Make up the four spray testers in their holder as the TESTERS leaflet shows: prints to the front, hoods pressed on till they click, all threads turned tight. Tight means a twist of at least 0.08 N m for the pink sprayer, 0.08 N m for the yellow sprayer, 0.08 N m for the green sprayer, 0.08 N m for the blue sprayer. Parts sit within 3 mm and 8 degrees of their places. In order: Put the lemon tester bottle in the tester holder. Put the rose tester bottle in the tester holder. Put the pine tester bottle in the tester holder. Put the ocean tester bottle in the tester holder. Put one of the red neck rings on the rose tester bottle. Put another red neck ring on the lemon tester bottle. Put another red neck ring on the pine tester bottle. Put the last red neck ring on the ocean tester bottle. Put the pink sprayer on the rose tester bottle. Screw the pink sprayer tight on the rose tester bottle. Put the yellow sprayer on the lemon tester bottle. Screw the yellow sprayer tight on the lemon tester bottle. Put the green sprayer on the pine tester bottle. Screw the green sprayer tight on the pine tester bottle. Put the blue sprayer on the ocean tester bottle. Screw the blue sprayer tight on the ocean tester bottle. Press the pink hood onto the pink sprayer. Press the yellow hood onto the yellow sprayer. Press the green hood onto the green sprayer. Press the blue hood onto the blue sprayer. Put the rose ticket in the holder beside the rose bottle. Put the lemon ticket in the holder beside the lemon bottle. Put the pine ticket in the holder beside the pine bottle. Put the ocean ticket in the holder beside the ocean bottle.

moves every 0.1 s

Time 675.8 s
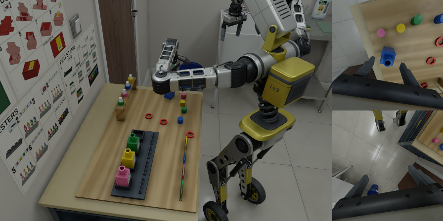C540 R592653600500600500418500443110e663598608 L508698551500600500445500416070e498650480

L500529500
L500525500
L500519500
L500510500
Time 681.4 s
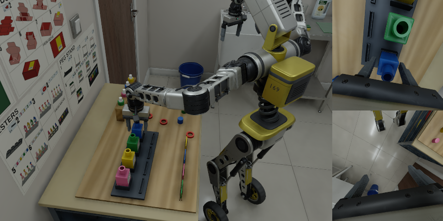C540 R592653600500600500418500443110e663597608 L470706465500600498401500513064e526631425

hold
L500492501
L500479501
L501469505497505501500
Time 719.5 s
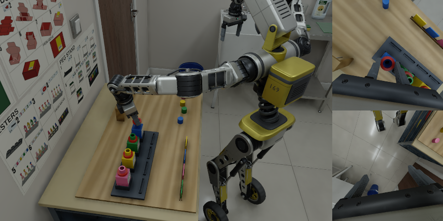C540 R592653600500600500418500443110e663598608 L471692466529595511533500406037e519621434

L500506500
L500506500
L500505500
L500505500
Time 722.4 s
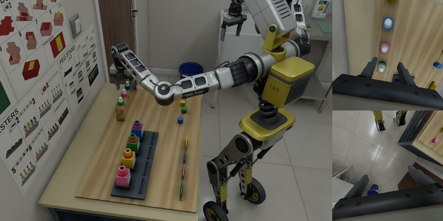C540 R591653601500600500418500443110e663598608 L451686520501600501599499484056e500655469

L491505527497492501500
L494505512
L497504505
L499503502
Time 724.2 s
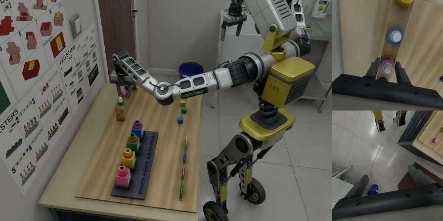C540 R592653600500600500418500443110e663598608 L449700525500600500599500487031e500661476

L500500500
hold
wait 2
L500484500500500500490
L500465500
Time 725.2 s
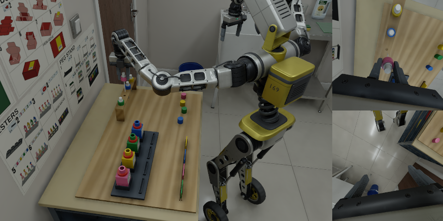C540 R592653601500600500418500443110e663598608 L451672521499600500600501491031e498648476

L525473457501483499500e511476446
L530488446501478499500e520486438
L529496441500476499500
L526498439500475499500
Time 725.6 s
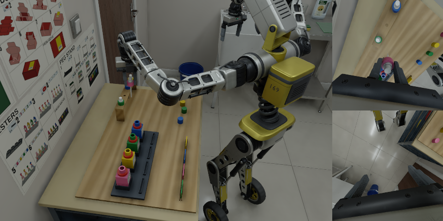C540 R591653600500600500418500443110e663598608 L463667497499600500597501524031e505640450

L523499438500475499500
L520500437500475499500
L516502436500475499500e547470460
L512503435500476499500e548464469
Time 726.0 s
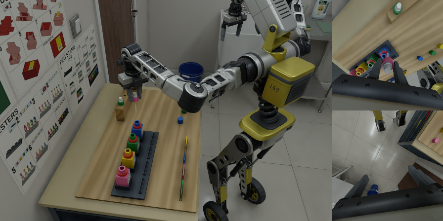C540 R592653600500600500418500443110e663598608 L470667469500600500581499558031e523629428

L508502435499476500500e541470479
L505502435499475500500e532484485
L501504435500476500500
L498505435500476500500
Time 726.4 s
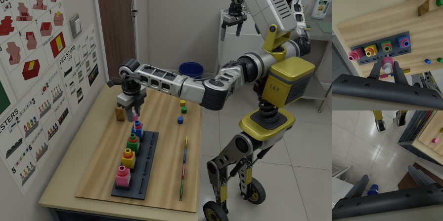C540 R592653600500600500418500443110e663598608 L470669441501600501555499584031e538621420

L495505435499476500500
L492505435499477500500
L488505438499482500500
L486505444499488500500
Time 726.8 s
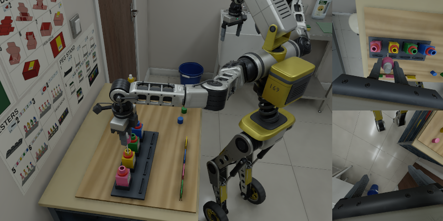C540 R592653600500600500418500443110e663598608 L466671413501600501526499596031e538621420

L487504457499494500500
L489504472
L493505487
L497505496
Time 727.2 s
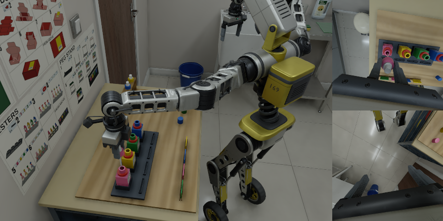C540 R591653600500600500418500443110e663598608 L462673402501600501523499597031e530624424

L500503500
hold
hold
hold
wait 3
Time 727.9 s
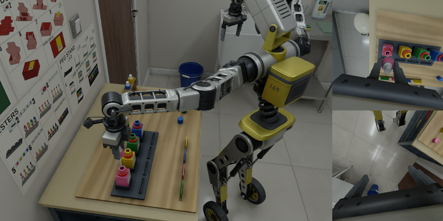C540 R592653600500600500418500443110e663598608 L462673403501600500523499597031e530625423

L501511500
L502521500
L501525500
L500523500
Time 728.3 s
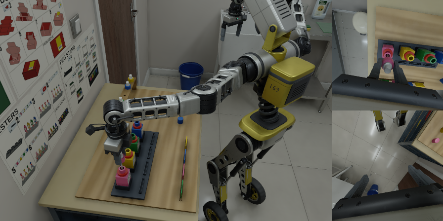C540 R592653600500600500418500443110e663598608 L462682403501600500523499597031e531627422

L500516500
L500509500
hold
hold
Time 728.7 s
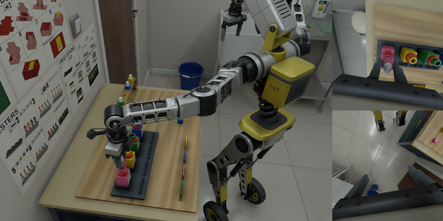C540 R592653600500600500418500443110e663598608 L462685403501600500523499597031e531629422

hold
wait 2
L500504500
L500508500
L500511500
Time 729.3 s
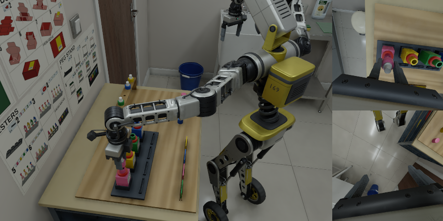C540 R592653600500600500418500443110e663598608 L462688403501600500523500597031e531629422

L500512500
L500511500
L500509500
L500507500
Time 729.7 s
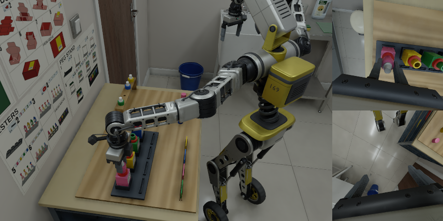C540 R592653600500600500418500443110e663598608 L462692402501600500523499597031e531631421

L500505500
hold
hold
hold
L500503500
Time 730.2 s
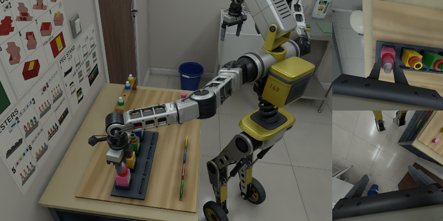C540 R592653600500600500418500443110e663598608 L462693402501600500523499597031e531631421

L500505500499502500500
L500504500499514500500
L500501500500527500500
L500501500500541500500
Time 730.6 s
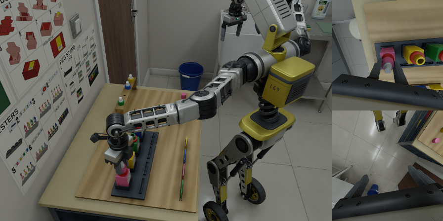C540 R592653600500600500418500443110e663598608 L462694403500600500550500587031e532632421

L500501500500552500500
L500501500500556500500
L500501500500557499500
L500501500500557499500
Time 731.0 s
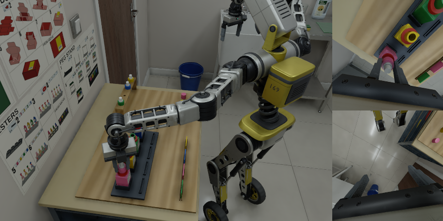C540 R592653600500600500418500443110e663598608 L462694403500600499598500521031e532633421

L500501500500557500500
L500501500500557500500
L500501500499557499500
L500501500499557499500
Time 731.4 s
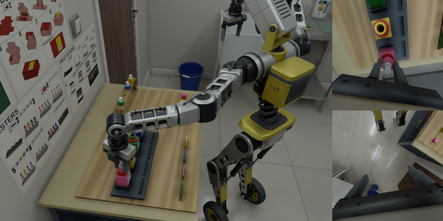C540 R592653600500600500418500443110e663598608 L462694403500600499580500440031e532634420

L500501500500557500500
L500501499500556500500
L500501499499556500500
L500501500499557500500
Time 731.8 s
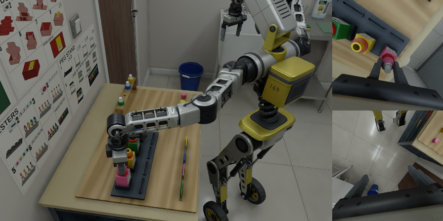C540 R592653600500600500418500443110e663598608 L462695403499600500507500400031e533635420

L500501500499557500500
L500501499499557500500
L500501499499557500500
L500501499499557500500
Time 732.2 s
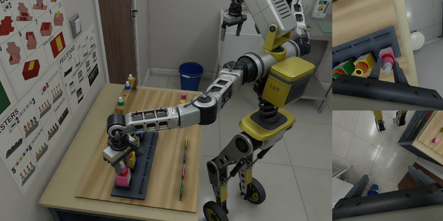C540 R592653600500600500418500443110e663598608 L462695403499600500429499429031e533636420

L500501499499557500500
L499501499499557500500
L499501500499557500500
L500501500499556500500
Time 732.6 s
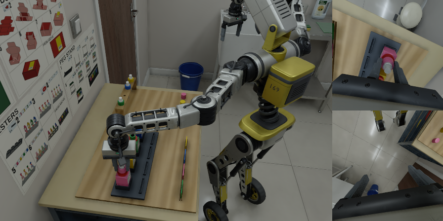C540 R592653600500600500418500443110e663598608 L462695403500600500400500507031e532637420

L500501500500557500500
L500501499500557500500
L500501500500555500500
L500501500500544500500
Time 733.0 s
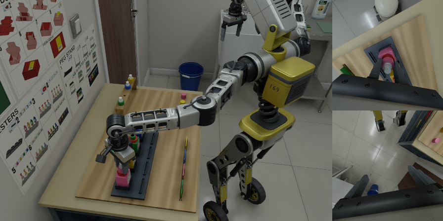C540 R592653600500600500418500443110e663598608 L462695403500600500437500577031e532637420

L499501500500530500510
L499501500500516500500
hold
hold
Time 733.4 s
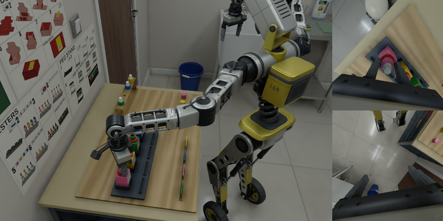C540 R592653600500600500418500443110e663598608 L462695403500600500454500589041e532638420

hold
hold
L500500500500486500500
L500500499500471500500
L500500499500457500500
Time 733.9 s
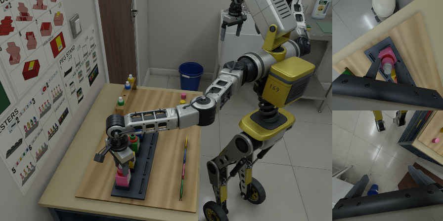C540 R592653600500600500418500443110e663598608 L462695402500600500430500572041e532638420

L500500500500447500500
L500500500500443500500
L500500500500442500500
L500500500500441500500
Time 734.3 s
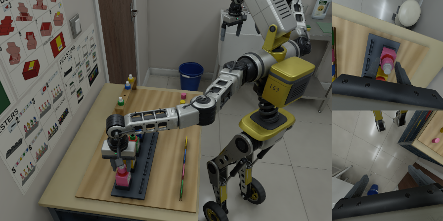C540 R592653600500600500418500443110e663598608 L462695402500600500400500494041e532637420

L500500500500441500500
L500500500500442501500
L501500499500442501500
L501500499500442500500
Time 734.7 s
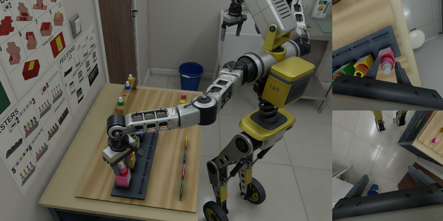C540 R592653600500600500418500443110e663598608 L462695402499600500441499419041e533637420

L500500500501442500500
L500500501501441500500
L501500500500441500500
L501500500500442500500
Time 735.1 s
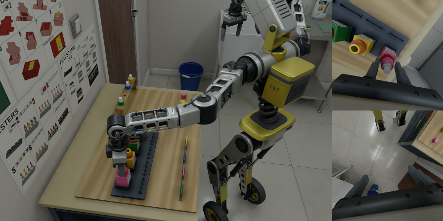C540 R592653600500600500418500443110e663598608 L462695402499600499524500403041e533636420

L500500500500442500500
L500500500500442500500
L500500500500442500500
L500500501501441500500
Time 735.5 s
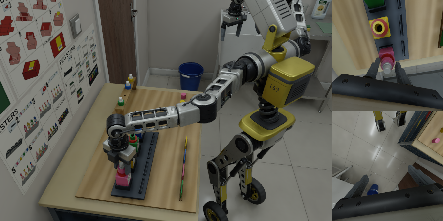C540 R592653600500600500418500443110e663598608 L463695402500600499590500457041e532635420

L500500501500441501500
L500500500500442500500
L500500500500442500500
L500500501500442500500
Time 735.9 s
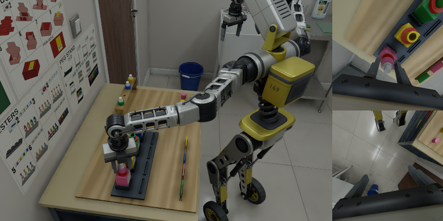C540 R592653600500600500418500443110e663598608 L463695403500600500591500542041e532634421

L500500501500442501500
L500500500500441501500
L500500500500443500500
L499500500500455500500
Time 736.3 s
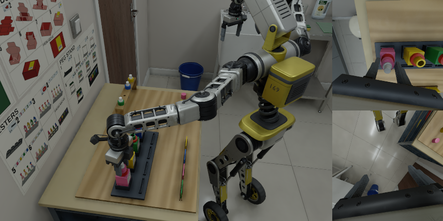C540 R592653600500600500418500443110e663598608 L463695403500600500529500596041e532633421

L499500500500470500485
L500500500500485500500
L500500500500495500500
hold
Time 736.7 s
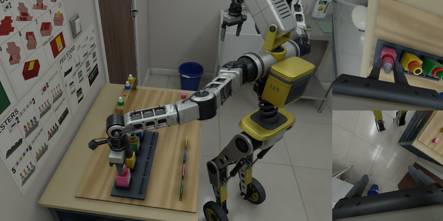C540 R592653600500600500418500443110e663598608 L462695403500600500509500600031e532632421

L500500500500500500493
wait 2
L500500500500514500504
L500500500500529500500
L500500500500543500500
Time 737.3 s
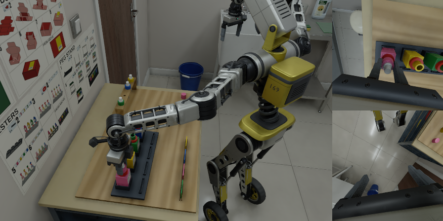C540 R592653600500600500418500443110e663598608 L462695403500600500530500595031e532633421

L500500500500553500500
L500500499500557500500
L500500499500558500500
L500500500500559500500
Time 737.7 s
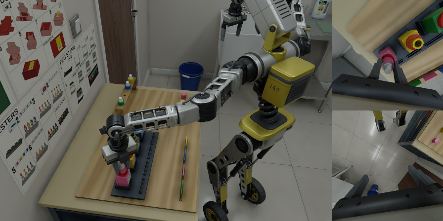C540 R592653600500600500418500443110e663598608 L462695403500600500590500543031e532634421

L500500500500559500500
L500500499500558500500
L500500499500558500500
L500500499499559500500
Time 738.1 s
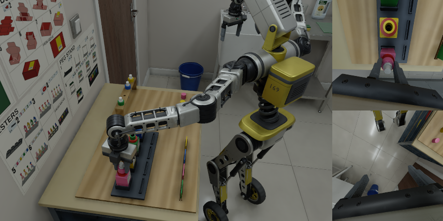C540 R592653600500600500418500443110e663598608 L462695402500600500590500457031e532635420

L500501500499559500500
L500500500499558500500
L500500499500558500500
L500500499500559500500
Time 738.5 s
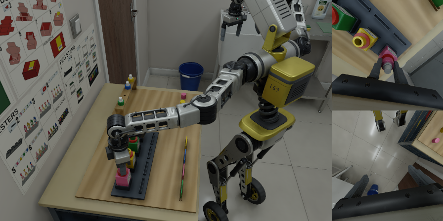C540 R592653600500600500418500443110e663598608 L462695402499600500525501403031e532636420

L500501500499559500500
L500501500499559500500
L500500500499558500500
L500500500499558500500
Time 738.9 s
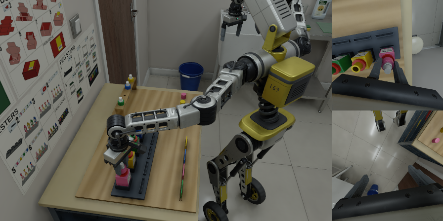C540 R592653600500600500418500443110e663598608 L462696403499600500441500419031e532637420

L500500500500559500500
L500500500500559500500
L500500500499559500500
L500500500499558500500
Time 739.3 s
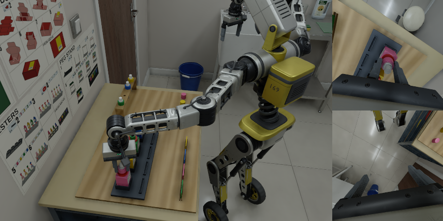C540 R592653600500600500418500443110e663598608 L462696403500600501400500495031e532638420

L500500500500558500500
L500500500500559500500
L500500500500557500500
L500500500500545500500
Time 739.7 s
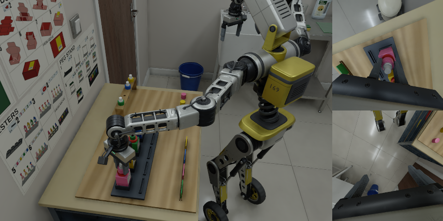C540 R592653600500600500418500443110e663598608 L462696403500600501431500573031e532638420

L500500500500530501510
L500500500500516501500
hold
hold
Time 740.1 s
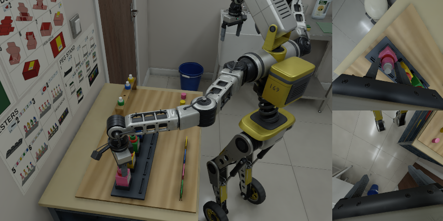C540 R592653600500600500418500443110e663598608 L462696403500600500455499589041e532638420

hold
hold
L500500500500486500500
L500500500500471500500
L500500500500458500500
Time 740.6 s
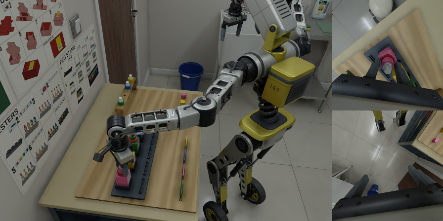C540 R592653600500600500418500443110e663598608 L462696403500600500437499578041e532638420

L500500500500448500500
L500500500500443500500
L499500500500442500500
L499500500500442500500
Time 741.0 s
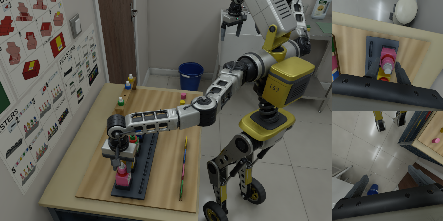C540 R592653600500600500418500443110e663598608 L462696403499600500400499507041e532638420

L500500500500442500500
L500500500500442500500
L500500500500442500500
L500500500500442500500
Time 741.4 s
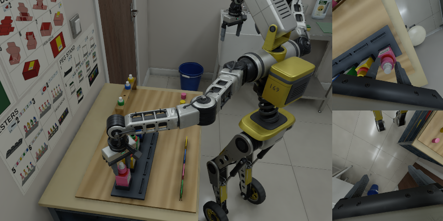C540 R592653600500600500418500443110e663598608 L462696403500600499431499428041e532637420

L500500500500442500500
L500500499500442500500
L500500499500442500500
L500500500500441501500
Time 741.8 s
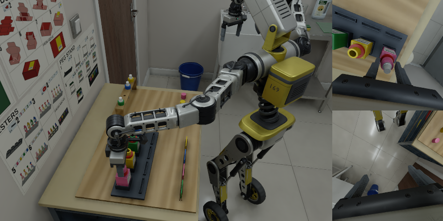C540 R592653600500600500418500443110e663598608 L462696402500600499510499401041e532636421

L500500501500441501500
L501500500501442500500
L501500500501442500500
L500500500500442500500
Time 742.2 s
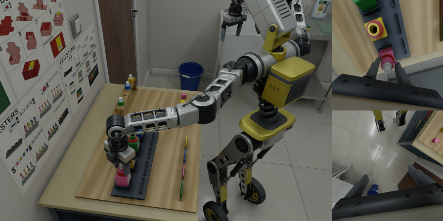C540 R592653600500600500418500443110e663598608 L462696402500600500583500445041e532636421

L500500500500442500500
L500500500500442500500
L500500500500442500500
L500500500500442500500
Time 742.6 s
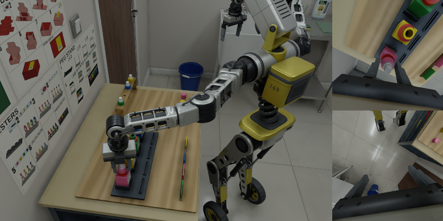C540 R592653600500600500418500443110e663598608 L462696402500600500596500528041e532635421

L500500500500442500500
L500500501500442500500
L500500501500444500500
L500500500500456500500
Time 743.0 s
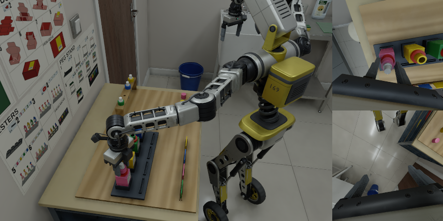C540 R592653600500600500418500443110e663598608 L462696403500600500541499591041e531634421

L500500500500470500485
L500500500500484500500
hold
hold
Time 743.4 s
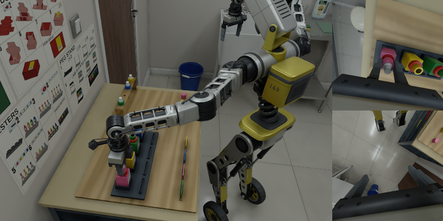C540 R592653600500600500418500443110e663598608 L462696403500600501513499599031e531633421

L500500500500500500493
L500500500500500500504
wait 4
L500500500500514500500
L500500500500529500500
L500500500500542500500
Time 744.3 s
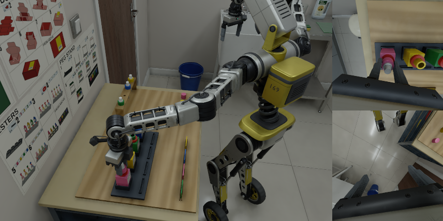C540 R592653600500600500418500443110e663598608 L462696403500600500541500591031e531634421

L501500500500550500500
L501500500500554500500
L501500500500556500500
L500500500500556500500
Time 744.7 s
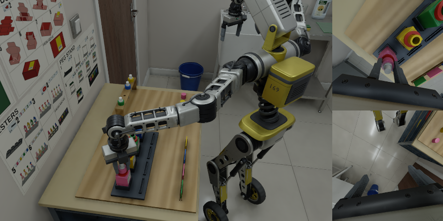C540 R591653600500600500418500443110e663598608 L462696403500600500595500532031e532635421

L500500499500556500500
L500500499500556499500
L500500500499556500500
L501500500499555500500
